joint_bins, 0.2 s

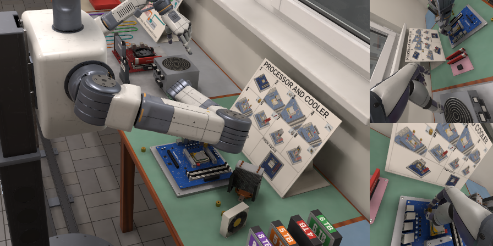R joints 75 19 -102 109 39 -98 121, 485 -31 51, 0 1 -100, 89 -45 -1, 3, tips 16 33 125, 17 58 126, 7 45 64, -10 41 58, -22 41 52. L joints 31 51 -4 112 78 -90 -47, 519 320 242, 32 12 -94, -34 94 0, 65, tips 15 7 124, 15 -101 125, 6 -44 74, -10 -40 66, -21 -39 60. Torso joints 665. Camera -166 -1168 1008, 37 74 -56, 92 -39 8

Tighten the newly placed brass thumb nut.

124 110 136 103 154 96 180 0 128 128 128 128 128 128 128 128 128 127 129 127 128 128 128 128 128 128 128 128 128 128 171 128 128 128 128 128 128 128 128 128 128 128 128 128 128 128 128
